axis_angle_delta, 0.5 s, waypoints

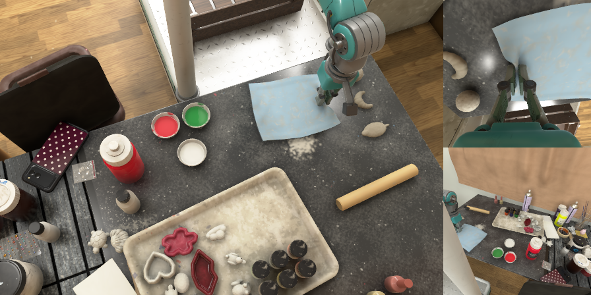R 557 15 467, 0 -1 -100, -19 -98 1, 5. Camera 883 -390 1272, -34 15 -93, 36 93 2

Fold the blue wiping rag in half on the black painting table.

position: -0.1 -0.2 1.3; rotation: 1.00 -0.07 0.04 0.6; gripper: 0.0
